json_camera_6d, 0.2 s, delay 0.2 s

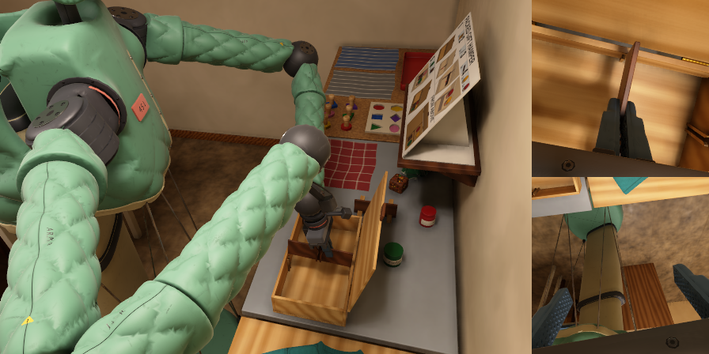R -6 93 861, -33 66 68, -16 67 -73, 110. L 185 217 1265, 35 76 55, -29 64 -71, 4. Base. Camera 1129, -10 -75 -65
{"right": {"position": [-0.006, 0.093, 0.861], "rotation": [0.929, 0.351, 0.115, -0.162, 0.668, -0.727], "gripper": 0.110}, "left": {"position": [0.185, 0.217, 1.265], "rotation": [0.892, -0.092, -0.443, -0.286, 0.644, -0.709], "gripper": 0.004}, "base": [0.000, 0.000, 0.000]}

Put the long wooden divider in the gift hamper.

{"right": {"position": [-0.006, 0.093, 0.861], "rotation": [0.929, 0.351, 0.115, -0.162, 0.668, -0.727], "gripper": 0.110}, "left": {"position": [0.185, 0.229, 1.275], "rotation": [0.866, -0.145, -0.479, -0.285, 0.643, -0.710], "gripper": 0.000}, "base": [0.000, 0.000, 0.000]}
